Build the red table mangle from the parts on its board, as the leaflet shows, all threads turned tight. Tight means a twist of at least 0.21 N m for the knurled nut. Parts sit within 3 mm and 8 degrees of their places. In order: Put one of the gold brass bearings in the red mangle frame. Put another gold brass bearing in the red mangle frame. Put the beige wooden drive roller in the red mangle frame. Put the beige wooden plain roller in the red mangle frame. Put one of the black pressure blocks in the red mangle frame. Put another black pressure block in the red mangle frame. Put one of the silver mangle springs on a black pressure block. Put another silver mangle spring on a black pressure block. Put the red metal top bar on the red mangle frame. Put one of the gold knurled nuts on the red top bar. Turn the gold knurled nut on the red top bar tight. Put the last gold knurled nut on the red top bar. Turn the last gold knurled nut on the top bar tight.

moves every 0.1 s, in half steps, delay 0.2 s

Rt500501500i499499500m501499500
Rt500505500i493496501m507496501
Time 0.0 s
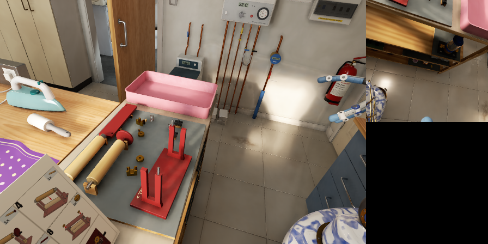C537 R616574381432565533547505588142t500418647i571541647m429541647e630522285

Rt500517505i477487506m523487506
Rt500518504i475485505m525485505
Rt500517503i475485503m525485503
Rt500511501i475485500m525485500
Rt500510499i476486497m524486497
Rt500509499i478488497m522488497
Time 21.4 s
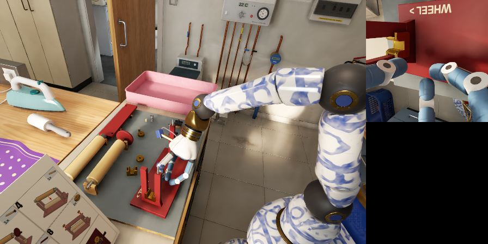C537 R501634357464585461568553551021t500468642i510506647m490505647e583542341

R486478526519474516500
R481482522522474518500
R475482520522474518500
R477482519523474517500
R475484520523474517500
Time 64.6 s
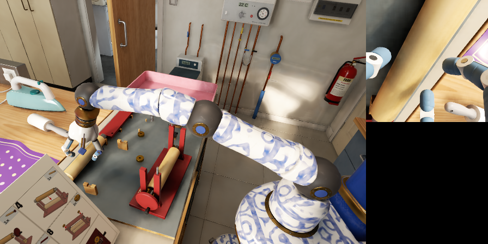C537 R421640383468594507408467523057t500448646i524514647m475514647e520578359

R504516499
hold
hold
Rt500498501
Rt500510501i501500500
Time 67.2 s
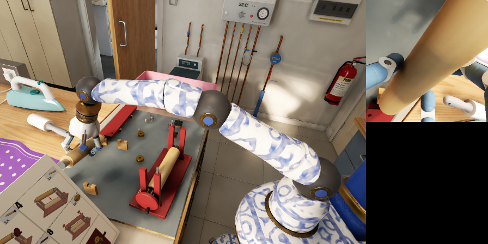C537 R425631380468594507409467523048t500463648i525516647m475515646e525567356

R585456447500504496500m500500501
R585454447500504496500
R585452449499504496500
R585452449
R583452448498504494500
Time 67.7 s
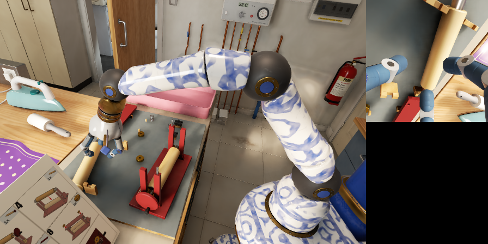C537 R448618366468594509409467526044t500467648i525514647m475514647e546540346

R583452448
R581452448500504496500
R578454452
R563464462499502496500
R543476473499502496500
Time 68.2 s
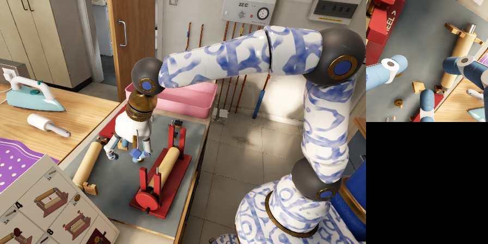C537 R471605352470595509410469529044t500467648i525514647m475514647e569527340

R520488486
hold
hold
hold
R481506511t500501499i503502500m497502500
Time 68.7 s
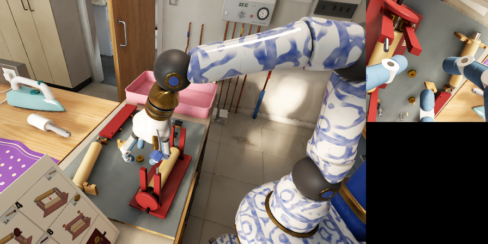C537 R481599345471595509410470531044t500467648i525514647m476514647e579525340

R460516525500498500500t500496499i508505500m492505500
R438526540t500493499i509506500m490505500
R425532550501496502500
R418536554i504502500m496502500
R417536557501496504500
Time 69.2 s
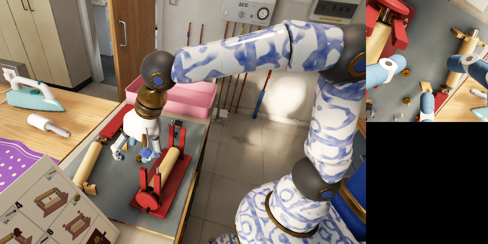C537 R473603350472596509409471530056t500463647i531518647m469518647e571527340

R417536557501496504500
R417536557501496504500
R416536555
R416536555500496504500
R416536555500496504500
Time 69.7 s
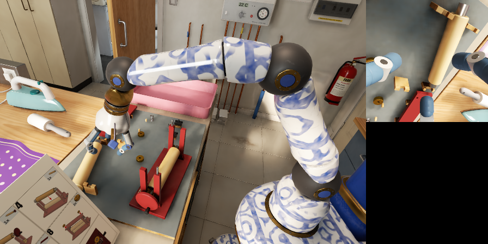C537 R451613365471595508408470526064t500460647i534520647m466520647e548538345

R416538555501496504500
R426546547
R439552538501498504500
R459546522
R478536510
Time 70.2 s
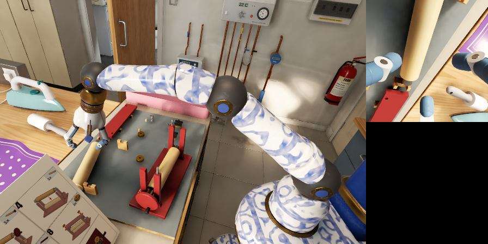C537 R429623379470595507408469524064t500460647i534520647m466520647e528562355

R493518503
hold
hold
hold
hold
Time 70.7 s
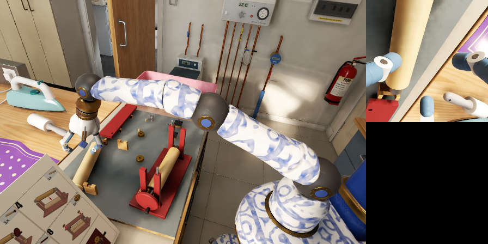C537 R423631382468594507408467523064t500460647i534520647m466520647e522572357

Rt500488500i490495500m510495500
hold
Rt500490500
hold
Ri499499500m501499500
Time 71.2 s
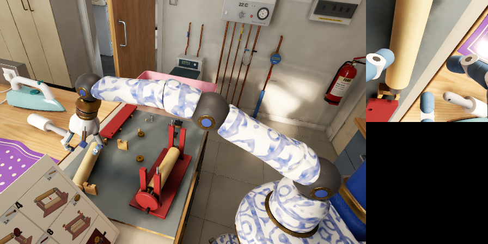C537 R423631382468594508408467523059t500450647i527516647m473516647e523572357

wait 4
R503500501
R505500502 B502500500
R510500503 B505501500
R512500504 B507502500
R518500504 B509502500
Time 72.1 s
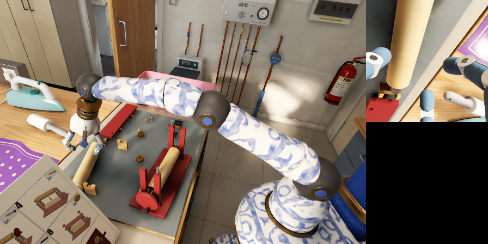C537 R424631383468594508408467523057t500448647i525514647m475514647e523571357

R524498506 B511502500
R524500506 B513502500
R526500505 B514503500
R530500506 B514503500
R533498507 B515503500
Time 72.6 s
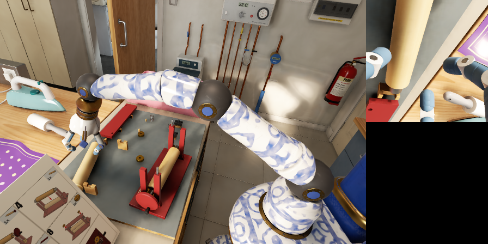C537 R423631383468594508408467523057t500448647i525514647m475514647e522563356

R531498510 B515503500
R529500508 B515503500
R528500507 B514503500
R526500507 B513503500
R522500507 B511502500
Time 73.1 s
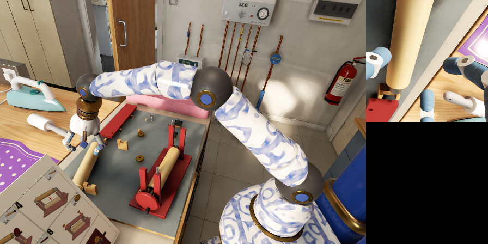C537 R424631382468594508409467523057t500448647i525514647m475514647e520555354

R518498504 B509502500
R514498503 B507501500
R510500503 B505501500
R505500502
hold
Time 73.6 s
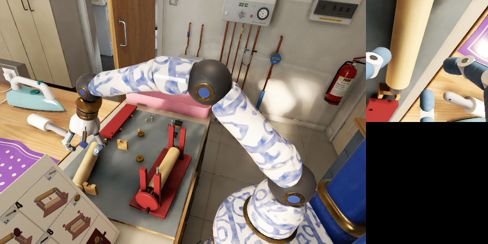C537 R423631382468594508408467523057t500448647i525514647m475514647e518550353

hold
hold
hold
R499502496500496494500
R496504491499490485500
R494508483498484477500
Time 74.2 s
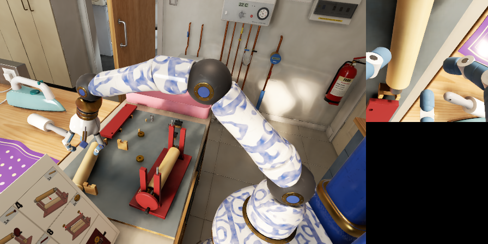C537 R424631382468594508408467523057t500448647i525514647m475514647e518550352

R492510479498480473500
R490510478498478471500
R490510480496478472500
R494508483495482476500
R498508488496488484500
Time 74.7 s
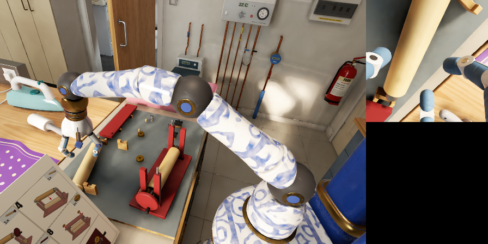C537 R423633378487599503401487509057t500448647i525514647m475514647e509563354

R500504494497494493500
hold
hold
hold
R500518500
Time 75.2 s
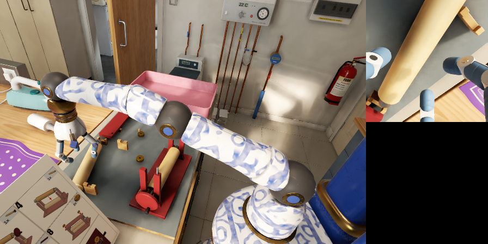C537 R422635375500600499400500499057t500448647i525514647m475514647e501579355

R501534502
R503542501499502498500
R503544501
R502542499
R504536499
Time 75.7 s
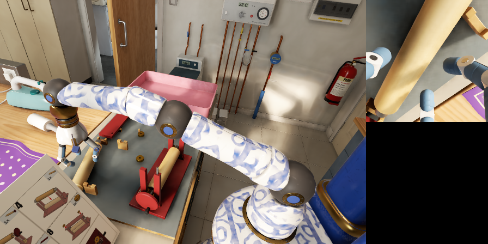C537 R422641375500600499400500500057t500448647i525514647m475514647e501578355

R508526499
R509518501
R506508500
R502502499
Rm500499500
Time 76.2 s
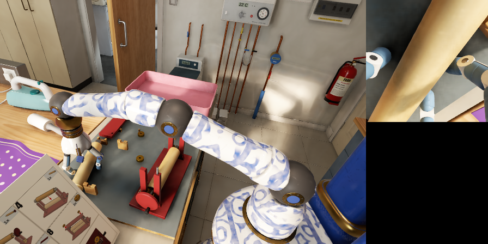C537 R424650375501600499400501500057t500448647i525514647m475514647e502577355

Rm501498500
Rt500511500m501499500
Rt500522501m500499500
Rt500522501
Rt500519500m501498500
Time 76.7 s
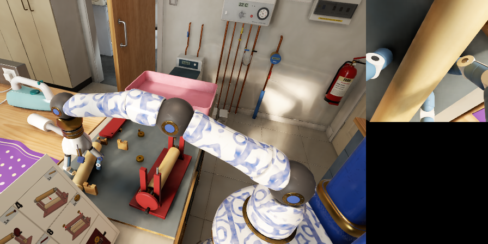C537 R424650375500600499400500500053t500453647i525514647m475515647e502576355

Rt500522497
Rt500524495i499499500m501497499
Ri499497499m501494498
R496504500501500502500i498494498m501490497
Ri497491497m501486496
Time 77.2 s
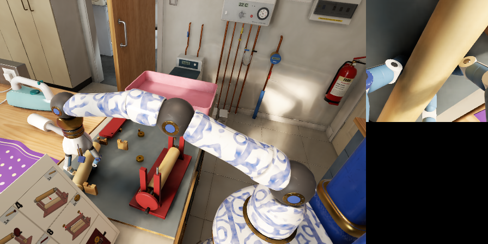C537 R425650375501600499400501500045t500470649i525517647m476519647e502576355

Ri497488497m501482496
Ri496486496m501481496
hold
hold
R498496501i500498501m500498501
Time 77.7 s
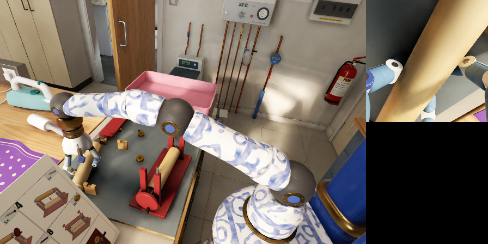C537 R425650375501600499400501500044t500469650i525515646m475516646e502576355

R501490502m501496501
R500482500i500496501m501493501
R499478498i498491500m500486500
R497484499i496487497m500481497
R498490501i494484495m502480495
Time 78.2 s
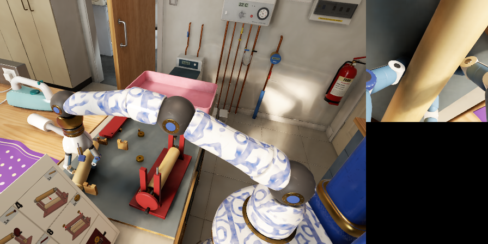C537 R425648376501600499400501500045t500473649i526519648m476520648e502575355

hold
hold
R501494508500498500500
R499488515500494500500
R500476513
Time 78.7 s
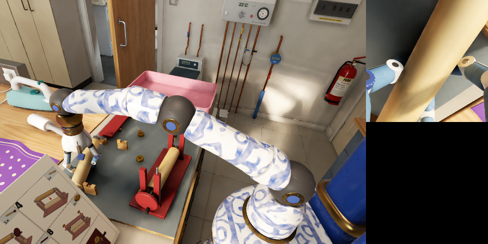C537 R425647376500600499400500499043t500470650i525516647m475515647e503574355

R501464508500498500500i500497499m501499499
R501452504i500495498m502499498
R501446502i500493498m503497498
R502450499i499487497m503491497
R502460499i498482496m502484497
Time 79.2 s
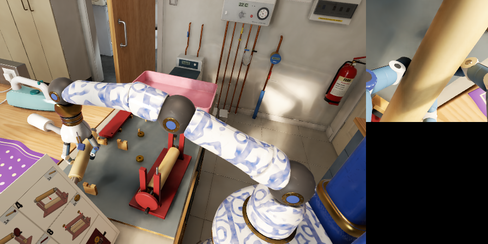C537 R424638378500600500400500496044t500474649i526520647m475520647e503575356

R500476500i496479495m502480496
R500490500
hold
Ri498498501m500498501
Ri498497501m500498501
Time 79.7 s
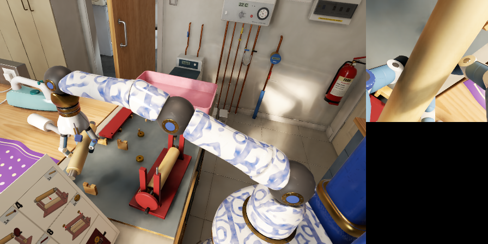C537 R424632378500600500400500497043t500470650i526515646m476515646e502576356

Ri497495500m500496501
R509492495i496488498m501490499
R523484487499504503500i496482496m502484497
R544470475500508506500i495479494m503480495
R564458465502512510500
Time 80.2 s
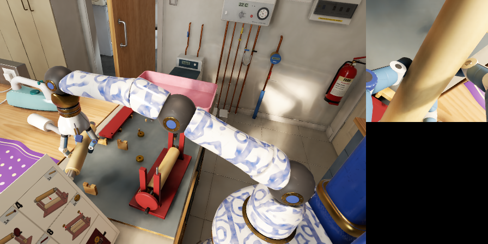C537 R425631378500600499400500497044t500474649i525520648m474519648e503574356

R576452459500514513500
R581452455500516511500
R583452454499516509500
R581452453497514510500
R581450455498514511500
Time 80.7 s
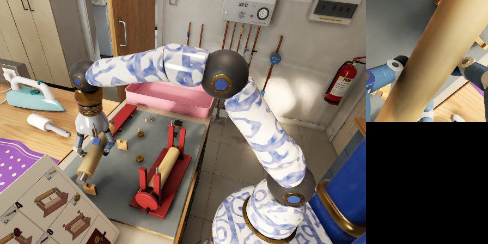C537 R443621367490599501401490509043t500470650i524516647m474514647e524543348

R581450455498516511500
R581450453497516510500
R581452455497516510500
R578452456497514510500
R574454457496514508500
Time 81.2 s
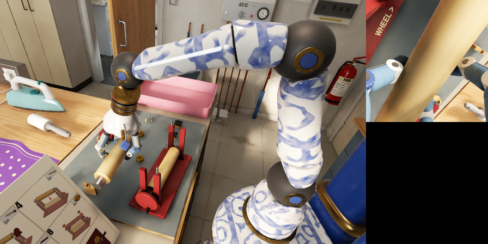C537 R464608355478597501405478524043t500470650i524516647m474514647e553526340

R561462464496512506500
R544472475498508505500
R524482485499504503500
R511490494
hold
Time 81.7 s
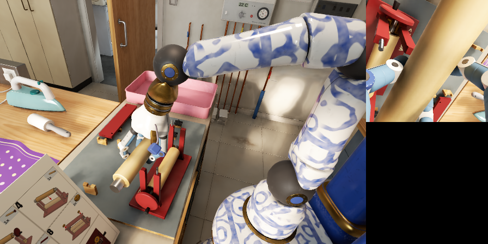C537 R480598346470595502411471534043t500470650i524516647m474513647e578523335

hold
R500498500499500498500
R504500509499500496500
R511502524500500494500
R522504541498498490500
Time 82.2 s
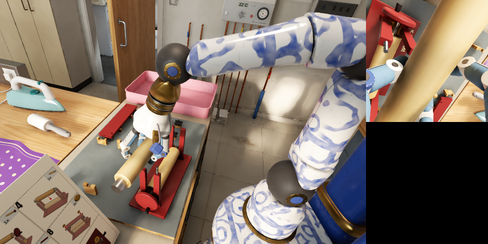C537 R481598345471596502410472534043t500470650i524516647m474513647e579523335

R527508554497498486500
R529512562498498484500
R532512563498498484500
R531510559498498484500
R527510554499500485500
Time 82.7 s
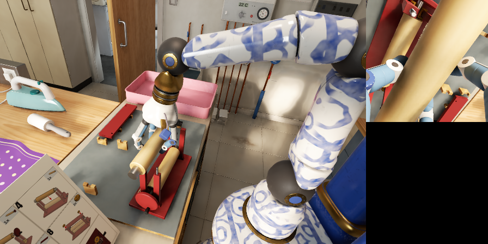C537 R487601359481598500407483533043t500470650i524516647m474513647e577523336

R519514540502500489500
R510520520505500492500
R504518505507500495500
R500508500
hold
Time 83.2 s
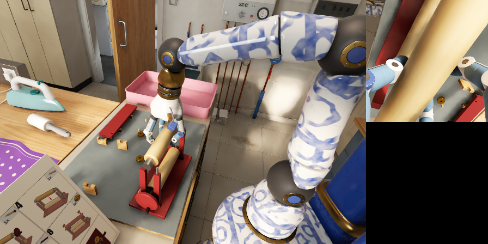C537 R493606369492600501406492533043t500470650i524516647m474513647e572523338

hold
hold
R502512499
R502524499
R499518496
R496504491
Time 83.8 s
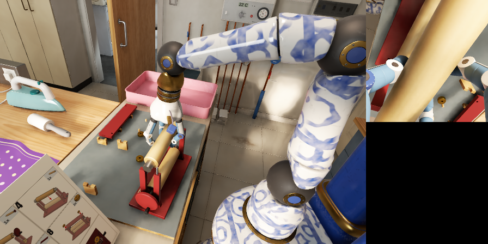C537 R493608369492600502406492532043t500470650i524516647m474513647e571523338

R497498493498498501500
R499500496494500502500
R500506496491500504500
R501510497489500504500
R500520500
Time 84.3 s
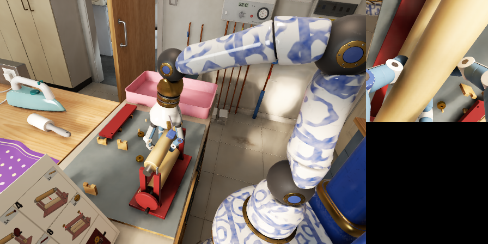C537 R493611368491600500406492532043t500469650i524516647m474513647e570523339

R500532500i503498500m504503499
R500544500i504497500m506504499
R500556500i506496501m507504499
R498558501i504494501m504501500
R498556501i502493500m499498500
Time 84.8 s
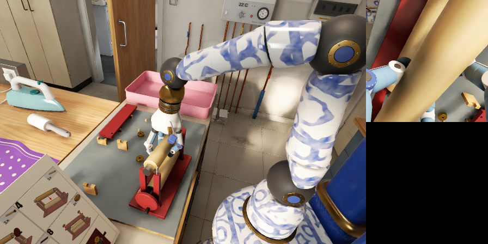C537 R493618368490599495406492533038t500477648i525516646m476516646e567523340

R500544500i497498500m496497501
R500526500i494502499
Ri490506498
R501500502i490508497
R501502502i495505499
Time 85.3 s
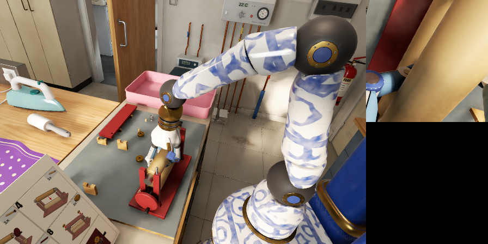C537 R493631368490599496406492533030t500487645i527511647m477515647e561524341

Ri503499501
Ri506496502
hold
Rt500485503i500497501m502498500
Rt500476503i504500500m497501500
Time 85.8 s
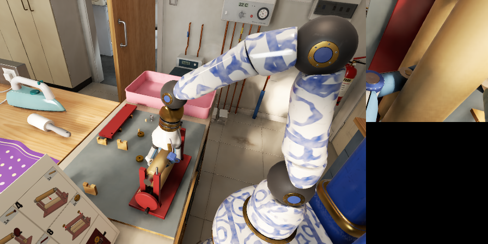C537 R493631368489599496406491533028t500488644i522516646m476515647e561524341

R498502501t500469502i510504500m492504500
Rt500471498i515507499m487507499
Rt500481498i516508499m487508499
Rt500496500i509505500m491505500
R500498500t500505501i503502500
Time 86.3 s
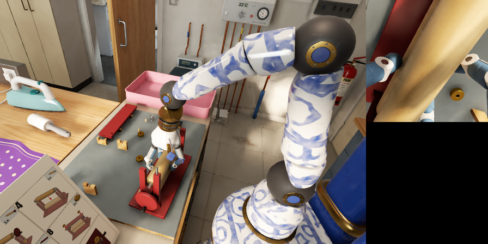C537 R493632368489599496406492533060t500456646i531518647m470517647e561525341

R497488503t500507501
R493474505
R496456506
R504440505
R506442504
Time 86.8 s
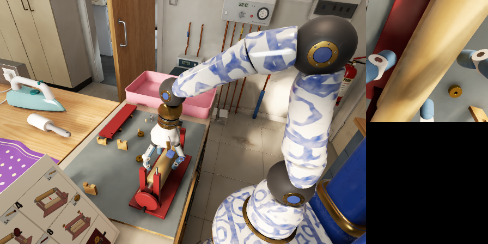C537 R492629369489599496406491533074t500454646i539522647m461522647e562524341

R503456503
R501476502
hold
hold
hold
